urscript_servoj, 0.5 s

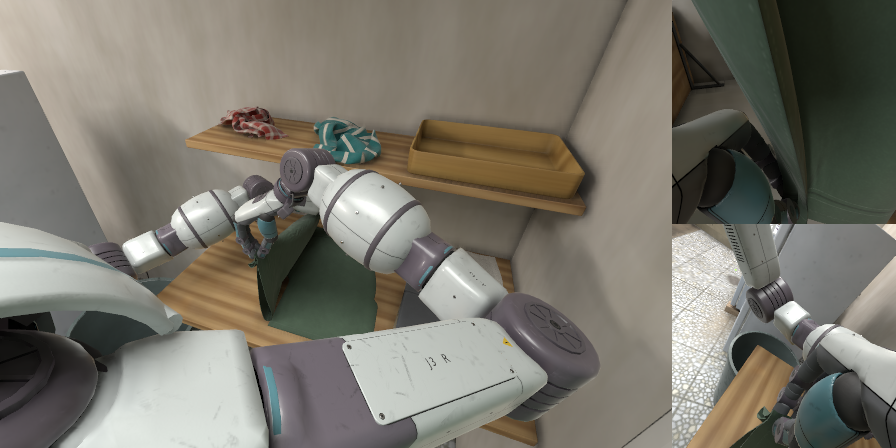R joints 85 37 -70 119 91 -69 -26, 503 52 1023, -1 1 -100, -21 98 2, 0, tips 22 54 150, 30 72 154, 6 69 153. L joints 50 24 -26 88 45 -39 -81, 905 155 909, 85 15 -50, -18 98 -2, 0, tips 24 -47 152, 27 -69 154, 9 -56 79. Torso joints 502. Base. Camera 99 -389 1504, 71 42 -57, 52 -85 2
servoj([1.4868, 0.6503, -1.2250, 2.0854, 1.5941, -1.1990, -0.4574]) # right
rq_move(255) # right
set_thumb([0.022, 0.054, 0.150]) # right
set_index([0.030, 0.072, 0.154]) # right
set_middle([0.006, 0.069, 0.153]) # right
servoj([0.8768, 0.4259, -0.4557, 1.5425, 0.7830, -0.6860, -1.4112]) # left
rq_move(255) # left
set_thumb([0.024, -0.047, 0.152]) # left
set_index([0.027, -0.069, 0.154]) # left
set_middle([0.009, -0.056, 0.079]) # left
set_torso([0.502])
set_base([0.000, 0.000, 0.0000])

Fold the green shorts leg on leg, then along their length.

servoj([1.4282, 0.7281, -1.2286, 2.0744, 1.6006, -1.1733, -0.5656]) # right
set_thumb([0.025, 0.069, 0.144]) # right
set_index([0.029, 0.057, 0.148]) # right
set_middle([0.007, 0.065, 0.151]) # right
servoj([0.8818, 0.3845, -0.4583, 1.5107, 0.7585, -0.6900, -1.4121]) # left
set_thumb([0.024, -0.068, 0.144]) # left
set_index([0.029, -0.050, 0.146]) # left
